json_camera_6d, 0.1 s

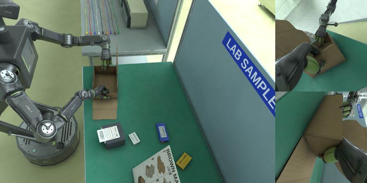R -198 35 1366, 71 45 54, 5 -80 60, 0, tips 9 40 123, 24 49 125, 7 51 124, -10 43 56, -22 42 51. L -249 -170 1497, -3 93 37, -12 -37 92, 3, tips 17 -40 120, 23 -58 125, 6 -57 125, -10 -43 56, -22 -42 51. Base. Camera 1117, 10 -63 -77
{"right": {"position": [-0.198, 0.035, 1.366], "rotation": [-0.705, 0.401, 0.585, 0.045, -0.797, 0.602], "gripper": 0.000, "thumb": [0.009, 0.040, 0.123], "index": [0.024, 0.049, 0.125], "middle": [0.007, 0.051, 0.124], "ring": [-0.010, 0.043, 0.056], "little": [-0.022, 0.042, 0.051]}, "left": {"position": [-0.249, -0.170, 1.497], "rotation": [-0.992, 0.015, -0.126, -0.122, -0.373, 0.920], "gripper": 0.003, "thumb": [0.017, -0.040, 0.120], "index": [0.023, -0.058, 0.125], "middle": [0.006, -0.057, 0.125], "ring": [-0.010, -0.043, 0.056], "little": [-0.022, -0.042, 0.051]}, "base": [0.000, 0.000, 0.000]}

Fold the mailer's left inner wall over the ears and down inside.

{"right": {"position": [-0.200, 0.044, 1.374], "rotation": [-0.703, 0.411, 0.580, 0.042, -0.790, 0.611], "gripper": 0.000, "thumb": [0.021, 0.082, 0.098], "index": [0.017, 0.027, 0.114], "middle": [0.004, 0.034, 0.113], "ring": [-0.010, 0.043, 0.056], "little": [-0.021, 0.042, 0.050]}, "left": {"position": [-0.252, -0.156, 1.511], "rotation": [-0.991, 0.004, -0.134, -0.126, -0.361, 0.924], "gripper": 0.000, "thumb": [0.020, -0.067, 0.105], "index": [0.020, -0.034, 0.115], "middle": [0.005, -0.038, 0.113], "ring": [-0.011, -0.043, 0.055], "little": [-0.022, -0.042, 0.051]}, "base": [0.000, 0.000, 0.000]}
